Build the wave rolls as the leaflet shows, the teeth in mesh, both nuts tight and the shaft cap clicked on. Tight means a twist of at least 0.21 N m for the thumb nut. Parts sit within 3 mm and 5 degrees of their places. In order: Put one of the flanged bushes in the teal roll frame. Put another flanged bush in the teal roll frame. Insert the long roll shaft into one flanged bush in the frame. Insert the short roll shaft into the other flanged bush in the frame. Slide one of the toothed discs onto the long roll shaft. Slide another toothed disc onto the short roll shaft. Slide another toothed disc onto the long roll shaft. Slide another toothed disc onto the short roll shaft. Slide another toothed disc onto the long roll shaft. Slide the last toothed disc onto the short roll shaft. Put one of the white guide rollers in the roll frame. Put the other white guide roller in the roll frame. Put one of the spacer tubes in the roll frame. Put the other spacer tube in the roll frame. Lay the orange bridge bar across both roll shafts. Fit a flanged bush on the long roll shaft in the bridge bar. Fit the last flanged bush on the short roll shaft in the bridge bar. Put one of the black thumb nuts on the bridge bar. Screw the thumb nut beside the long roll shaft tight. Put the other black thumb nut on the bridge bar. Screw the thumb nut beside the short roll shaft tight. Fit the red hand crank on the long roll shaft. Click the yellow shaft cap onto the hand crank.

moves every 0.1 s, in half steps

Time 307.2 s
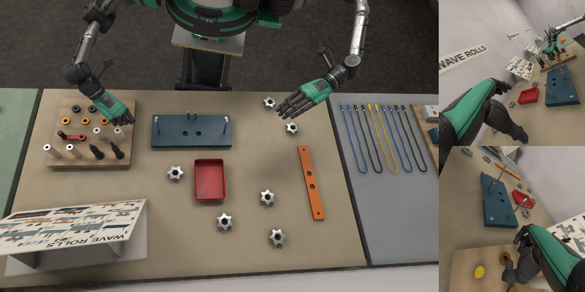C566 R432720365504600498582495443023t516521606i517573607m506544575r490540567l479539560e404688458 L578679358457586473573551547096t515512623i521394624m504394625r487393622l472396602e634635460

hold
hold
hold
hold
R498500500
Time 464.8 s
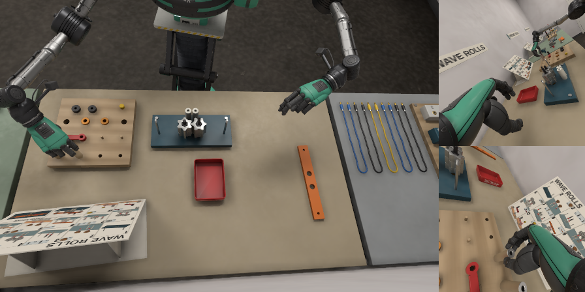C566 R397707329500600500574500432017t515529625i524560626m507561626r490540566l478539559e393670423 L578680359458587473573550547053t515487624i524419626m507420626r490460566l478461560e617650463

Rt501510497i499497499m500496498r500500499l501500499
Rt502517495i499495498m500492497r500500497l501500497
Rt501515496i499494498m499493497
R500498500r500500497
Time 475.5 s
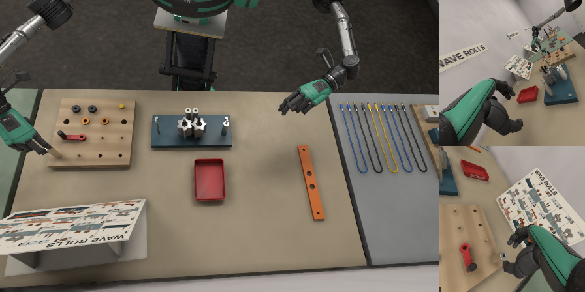C566 R380698329500600500564500423036t515522624i524572625m506572626r490540566l478540559e384655425 L578680359458587473573550547053t515487624i524419626m507420626r490460566l478461560e617650463

hold
hold
hold
R498510499
R498524499
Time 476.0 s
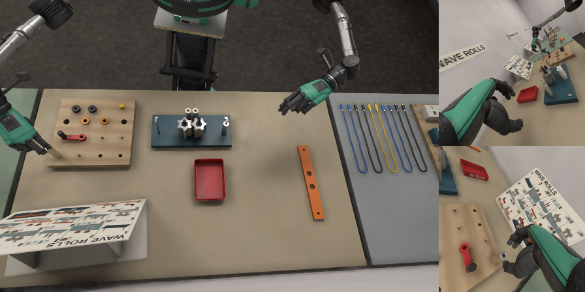C566 R380698329500600500564500423036t515522624i524572625m506572626r490540566l478540559e384656425 L578680359458587473573550547053t515487624i524419626m507420626r490460566l478461560e617650463

R500534498
R500536498
R500530498
R500524500
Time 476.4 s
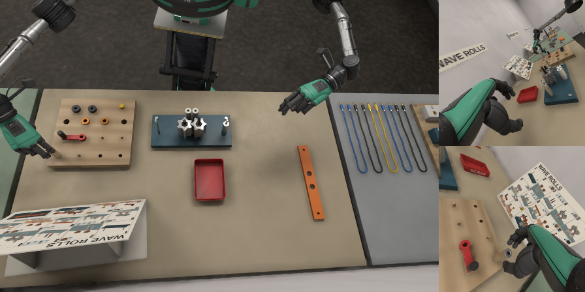C566 R380705329500600500564500423036t515522624i524572625m506572626r490540566l478540559e385658424 L578680359458587473573550547053t515487624i524419626m507420626r490460566l478461560e617650463

R500512500
hold
hold
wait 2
R500500500t500505500i500495500m500494500
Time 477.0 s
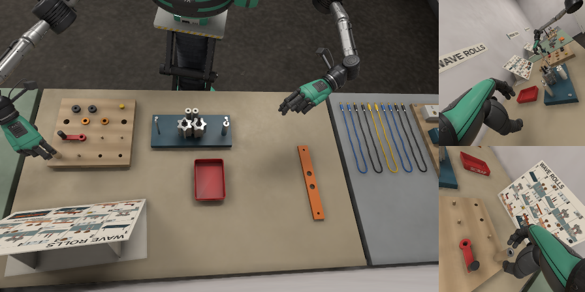C566 R380707328500600500564500423036t515522624i524572625m506572626r490540566l478540559e385658424 L578680359458587473573550547053t515487624i524419626m507420626r490460566l478461560e617650463

R500502500
Rt500505500i500494500m500494500
Rt500504500i500494500m500494500
Rt500504500i500494500m500494500
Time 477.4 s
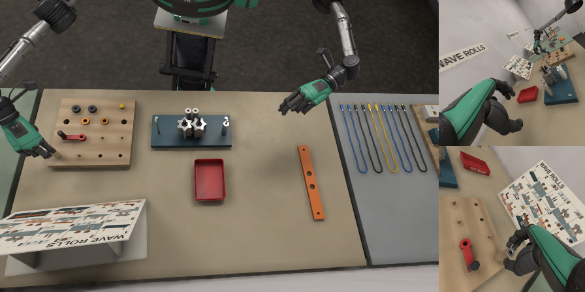C566 R380707328500600500564500423021t515528624i524564626m506564626r490540566l478540559e386658424 L578680359458587473573550547053t515487624i524419626m507420626r490460566l478461560e617650463

Rt500504500i500494500m500494500
Rt500504500i500494500m500494500
Rt500499500i500496500m500494500
Rt501504499i499497499m500498499
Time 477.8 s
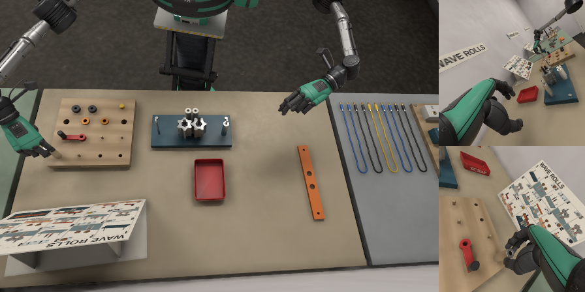C566 R380707328500600500564500423016t515528625i524559626m506558626r490540566l478540559e386658424 L578680359458587473573550547053t515487624i524419626m507420626r490460566l478461560e617650463

Rt501513496i499496498m500496497r500500498l501500498
Rt502521494i498493497m500494496r500500497
Rt502520494i498492497m500492496l501500497
Ri498490497m499491496r500500497
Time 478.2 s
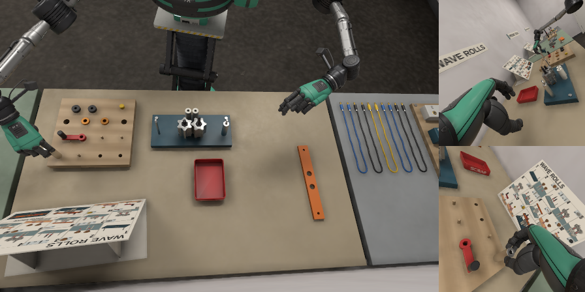C566 R380707328500600500564500423013t515531624i524560626m507559626r490540563l479540557e386658424 L578680359458587473573550547053t515487624i524419626m507420626r490460566l478461560e617650463

Rr500500497l501500498
Rl500500498
Rr500500497l500500498
R500496500
R500480502i498490496r500501497l500501498
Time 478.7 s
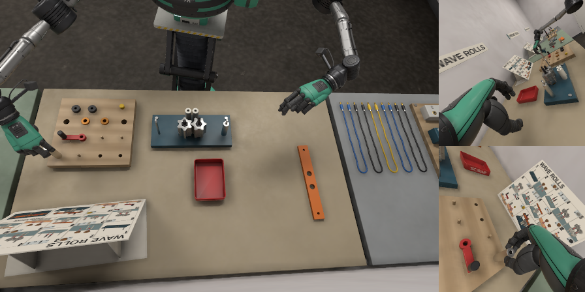C566 R380707328500600500564500423013t515531624i524560626m506559625r490540560l479540554e386658424 L578680359458587473573550547053t515487624i524419626m507420626r490460566l478461560e617650463

R500458502
R507436504
R520422507502498500500t501518494r500501498l500501498
R547422513502496500500e479482515
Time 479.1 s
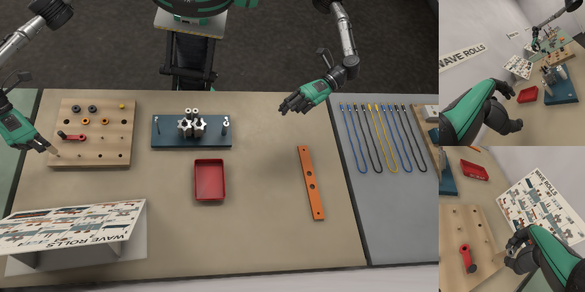C566 R381696329500600500564500424013t515531624i524559625m506559625r490541557l478541552e383656425 L578680359458587473573550547053t515487624i524419626m507420626r490460566l478461560e617650463

R569430520500494500500
R587444528502492500500r499502499
R594452531502490500500
R600462531500490500500
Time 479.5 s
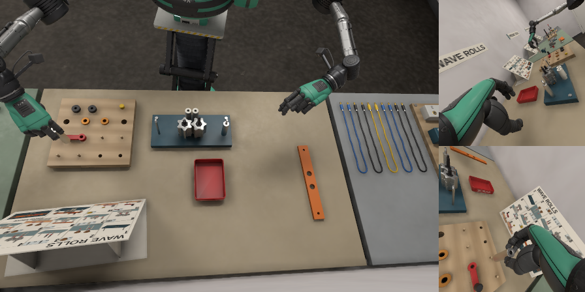C566 R398683334499600500568501427013t514531624i524559625m506559625r490543556l478542551e379655430 L578680359458587473573550547053t515487624i524419626m507420626r490460566l478461560e617650463

R602468531500490500500
R603474533501492498500
R603476533501490498500
R603480533501490498500
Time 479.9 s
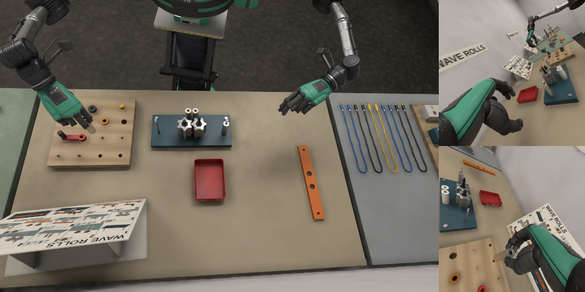C566 R419677341499600500573500432013t514531624i524559625m506559625r490543556l478542551e379656430 L578680359458587473573550547053t515487624i524419626m507420626r490460566l478461560e617650463

R604482530500490500500
R605488532500490500500e515502484
R605490532500490500500e516500482
R605494532501492498500
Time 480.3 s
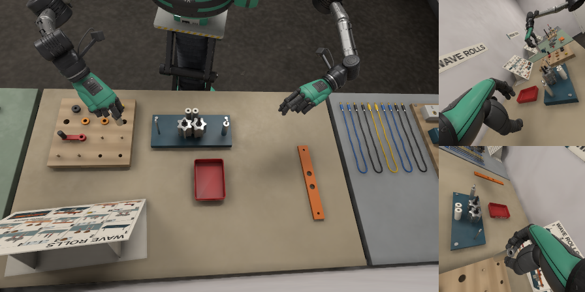C566 R441674347499600500578501437013t514531624i524559625m506559625r490543556l478542551e382657427 L578680359458587473573550547053t515487624i524419626m507420626r490460566l478461560e617650463

R602500531501492498500
R591506527500492500500
R576512525500492500500
R554516518
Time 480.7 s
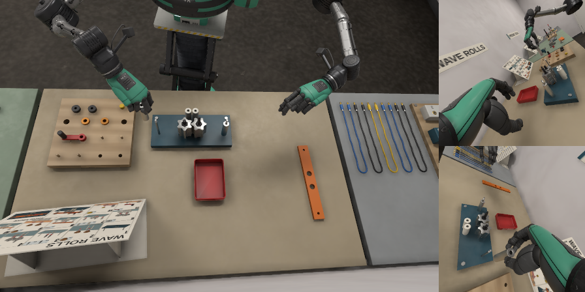C566 R460675353499600500581501441013t514531624i524559625m506559625r490543556l478542551e388659422 L578680359458587473573550547053t515487624i524419626m507420626r490460566l478461560e617650463

R533520510500496498500
R514514505500498500500
hold
hold
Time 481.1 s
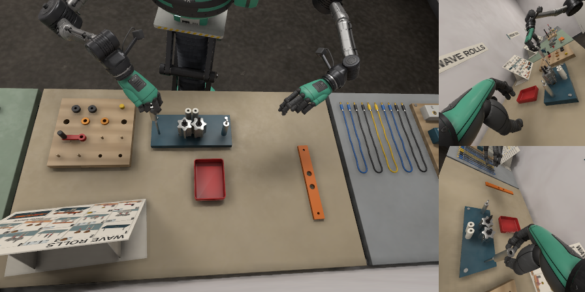C566 R464678354500600500582501443013t514531624i524559625m506559625r490543556l478542551e390661421 L578680359458587473573550547053t515487624i524419626m507420626r490460566l478461560e617650463

hold
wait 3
R502506501500500498500
R504512501
R502514501498500499500
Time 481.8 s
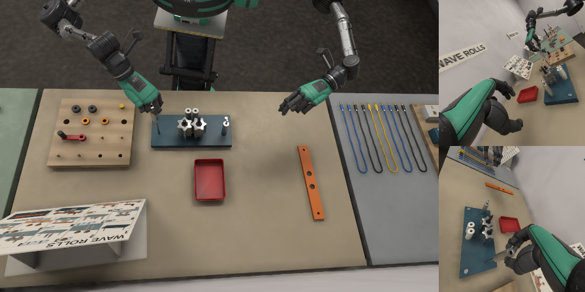C566 R465679354500600500582500443013t514531624i524559625m506559625r490543556l478542551e390662422 L578680359458587473573550547053t515487624i524419626m507420626r490460566l478461560e617650463

R502510500
R500512500
R500514500
R500522500
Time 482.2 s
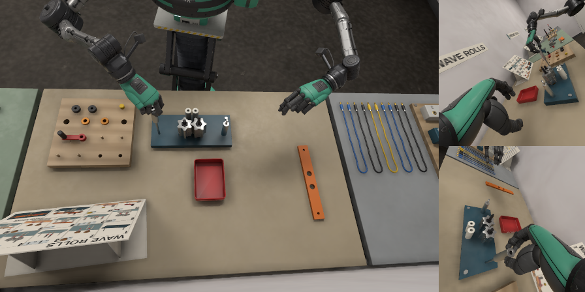C566 R465682354501600499582499443013t514531624i524559625m506559625r490543556l478542551e389663423 L578680359458587473573550547053t515487624i524419626m507420626r490460566l478461560e617650463

R500530500
R500544500
R498556500
R500562500
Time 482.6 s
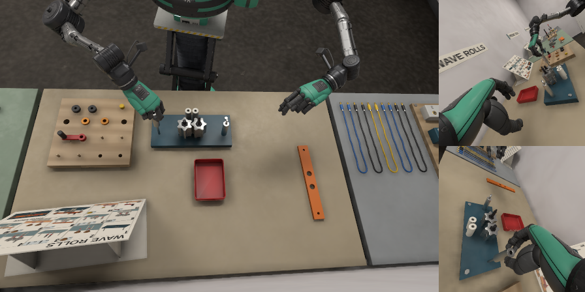C566 R465691354501600499582499443013t514531624i524559625m506559625r490543556l478542551e389666425 L578680359458587473573550547053t515487624i524419626m507420626r490460566l478461560e617650463

R500562500
R500558500
R500552500
R500542500
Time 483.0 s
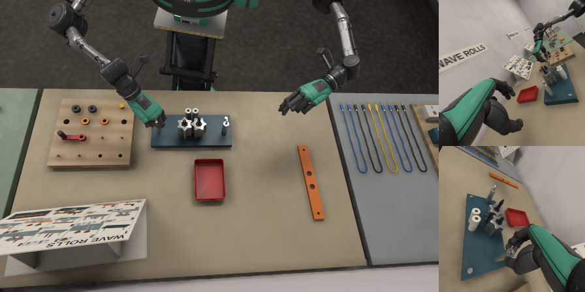C566 R465703354501600499582499443013t514531624i524559625m506559625r490543556l478542551e389671428 L578680359458587473573550547053t515487624i524419626m507420626r490460566l478461560e617650463

R500530502
hold
R500504500
hold
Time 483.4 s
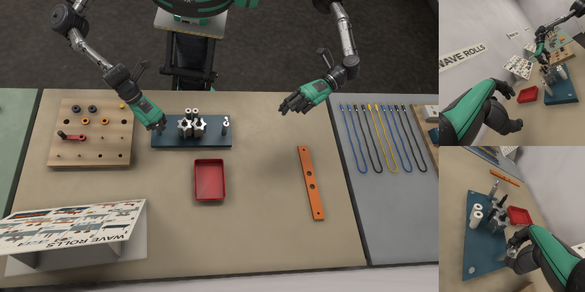C566 R465708354500600499582499443013t514531624i524559625m506559625r490543556l478542551e390672429 L578680359458587473573550547053t515487624i524419626m507420626r490460566l478461560e617650463

hold
Rt502514496i499493498m500494498
R500500500t501505499i499498499m500498499
Rt500499500i500501500m500501500
Rt500499500i500501500
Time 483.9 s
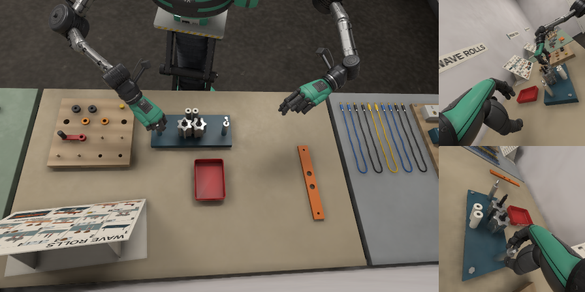C566 R465708354500600499582499443016t514529624i524561626m506560626r490543556l478542551e390672429 L578680359458587473573550547053t515487624i524419626m507420626r490460566l478461560e617650463

Rt500498500i500501500m500502500
Rt500498500i500502500m500502500
Rt500495500i500507500m500507500r500499501l500499501
R500498500t500494500i500508500m500508500r500499502
R500490500t501497500r500498506l501498505
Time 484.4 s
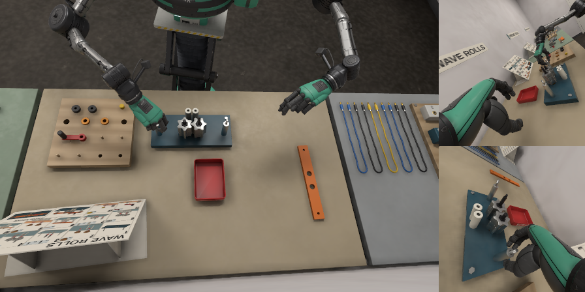C566 R465708354500600499582499443029t514524624i524568626m506568626r490542557l478541552e390672429 L578680359458587473573550547053t515487624i524419626m507420626r490460566l478461560e617650463

R500480500r500499504l501499504
R500470502
R499466502r500500502l501499503
R498468500
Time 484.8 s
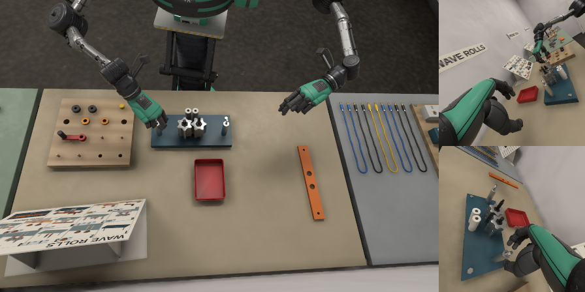C566 R465701354501600499582499443031t515524624i524570626m506569626r490541562l479539557e389671428 L578680359458587473573550547053t515487624i524419626m507420626r490460566l478461560e617650463

R500476500r500500502l501499503
R500486500r500500502l500500502
Rr500500502
Rr500500502
Rr500500502
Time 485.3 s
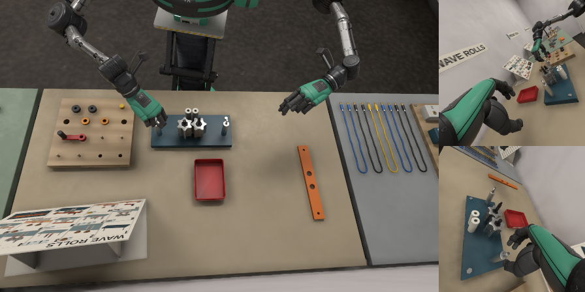C566 R465699354501600499582499443031t515524624i524570626m506569626r490541566l479539559e389669427 L578680359458587473573550547053t515487624i524419626m507420626r490460566l478461560e617650463

hold
hold
R497500503 B501502500
R493500504 B501504500
R491500504 B502505500
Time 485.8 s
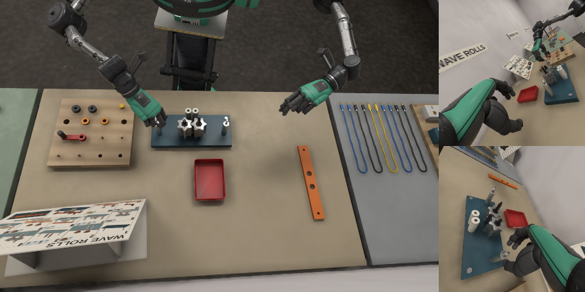C566 R465699354501600499582499443030t515524624i524570626m506569626r490541566l479539559e389669427 L579680358458587473573550547053t515487624i524419626m507420626r490460566l478461560e618650463

R491500506 B502506500
R486498510e486492510 B503507500
R484500510e484492512 B504508500
R482500511 B504509500
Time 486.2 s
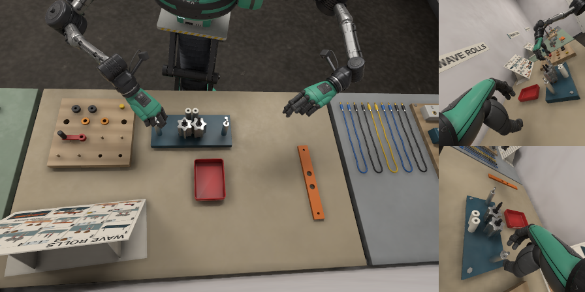C566 R465699355501600499582499443030t515524624i524570626m506569626r490541566l479539559e389668428 L582679357458587473573550547053t515487624i524419626m507420626r490460566l478461560e620650461

R478500510 B504511500
R476500512 B505512500
R477500514 B506513500
R477500514502500500500 B505514500
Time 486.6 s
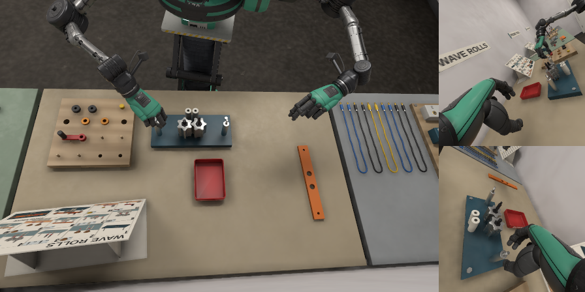C566 R465699354501600499582499443030t515524624i524570626m506569626r490541566l479539559e390668429 L587680354458587473573550547053t515487624i524419626m507420626r490460566l478461560e625650458

R473500515 B506514500
R471500517 B506515500
R469500518 B506515500
R469500516 B506516500
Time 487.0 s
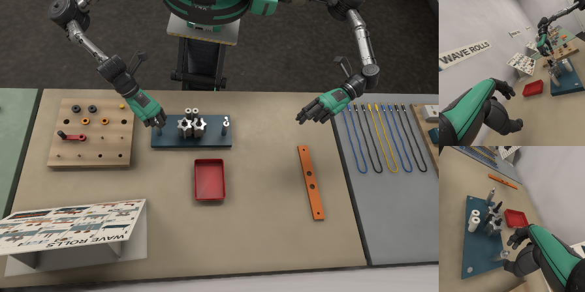C566 R464699355501600500582499443030t515524624i524570626m506569626r490541566l479539559e392666431 L592680351458587473573550547053t515487624i524419626m507420626r490460566l478461560e631650455

R469498518 B507516500
R469500516 B507517500
R471500517 B507516500
R469500518 B507516500
